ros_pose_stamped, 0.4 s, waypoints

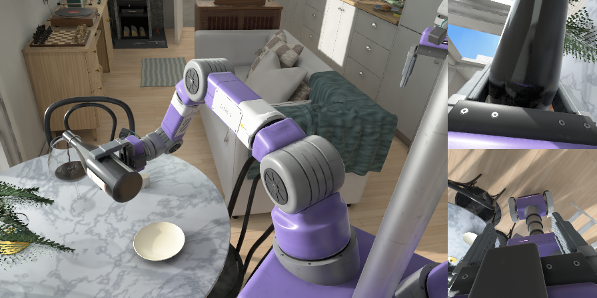R 427 46 526, 0 0 -100, 0 -100 0, 94. L -26 677 274, -99 17 0, 1 3 -100, 88. Camera -471 19 835, 71 45 -55, 56 -83 4
right_pose: {position: {x: 0.4266, y: 0.0462, z: 0.5262}, orientation: {x: 1.000, y: 0.000, z: 0.000, w: 0.000}}
right_gripper: {position: 0.0940}
left_pose: {position: {x: -0.0264, y: 0.6768, z: 0.2740}, orientation: {x: -0.534, y: -0.464, z: 0.446, w: 0.549}}
left_gripper: {position: 0.0883}

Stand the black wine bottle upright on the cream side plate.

right_pose: {position: {x: 0.4267, y: 0.0454, z: 0.5262}, orientation: {x: 1.000, y: 0.000, z: 0.000, w: 0.000}}
left_pose: {position: {x: -0.0239, y: 0.6913, z: 0.2066}, orientation: {x: -0.426, y: -0.564, z: 0.320, w: 0.631}}
left_gripper: {position: 0.0784}
